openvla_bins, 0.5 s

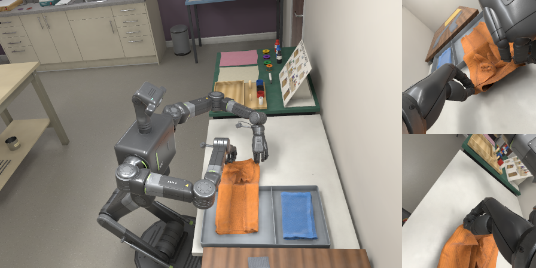R 133 144 1814, 12 80 59, 26 -59 76, 0, tips 14 40 125, 21 52 126, 4 52 126, -13 47 121, -28 49 109. L 293 139 1790, 12 83 55, 10 -56 82, 0, tips 16 -41 125, 21 -53 126, 8 -50 126, -12 -47 122, -28 -49 109. Base. Camera 1305, -13 -78 -61

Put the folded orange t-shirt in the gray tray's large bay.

118 111 81 136 130 125 0 128 128 128 128 128 128 128 128 128 128 128 128 128 128 128 118 111 81 137 127 127 0 128 128 128 128 128 128 128 128 128 128 128 128 128 128 128 128 128 128
